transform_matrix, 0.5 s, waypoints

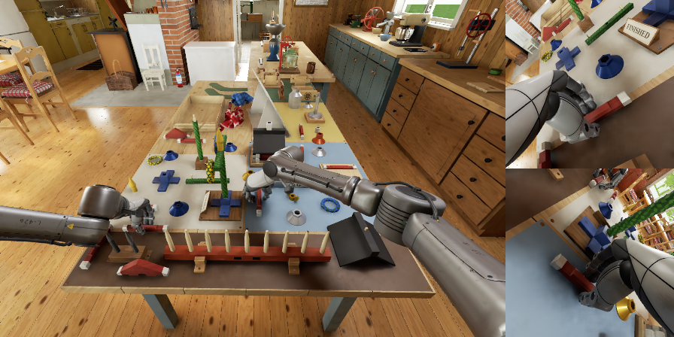R 760 -22 20, 25 -9 -96, 2 100 -9, 27, tips 15 29 135, 25 72 135, 6 72 135, -11 43 72. L 626 361 21, -8 0 -100, -100 1 8, 26, tips 15 -30 134, 25 -73 135, 6 -72 135, -11 -44 72. Base. Head 0 38. Camera 143 2 646, 79 0 -62, 0 -100 0
right matrix: -0.967 0.024 0.254 0.760 0.000 0.996 -0.091 -0.022 -0.255 -0.088 -0.963 0.020; gripper: 0.027; thumb: 0.015 0.029 0.135; index: 0.025 0.072 0.135; middle: 0.006 0.072 0.135; ring: -0.011 0.043 0.072
left matrix: -0.007 -0.996 -0.084 0.626 -1.000 0.007 0.000 0.361 0.000 0.084 -0.996 0.021; gripper: 0.026; thumb: 0.015 -0.030 0.134; index: 0.025 -0.073 0.135; middle: 0.006 -0.072 0.135; ring: -0.011 -0.044 0.072
base: 0.000 0.000 0.000
head: 0.000 0.659

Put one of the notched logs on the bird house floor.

right matrix: -0.967 0.024 0.255 0.760 0.000 0.996 -0.092 -0.022 -0.256 -0.089 -0.963 0.020; gripper: 0.012; thumb: 0.017 0.038 0.134; index: 0.025 0.065 0.135; middle: 0.006 0.064 0.135; ring: -0.010 0.043 0.072
left gripper: 0.013; thumb: 0.017 -0.038 0.134; index: 0.025 -0.066 0.135; middle: 0.006 -0.066 0.135
head: -0.001 0.659
